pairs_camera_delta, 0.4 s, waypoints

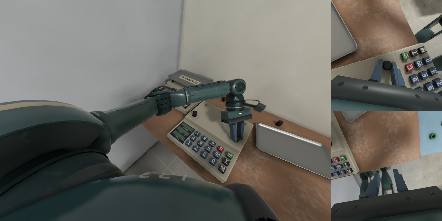R 373 193 205, 0 71 70, 71 49 -50, 34. L 303 113 468, 16 97 15, -96 19 -21, 21. Base. Camera 495, 0 -72 -70

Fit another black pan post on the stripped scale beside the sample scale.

R: position x=+0 y=+0 z=+0 | L: position x=+0 y=-2 z=-1 grip=+14 | base forward=+0 left=+0 turn_left=+0.0
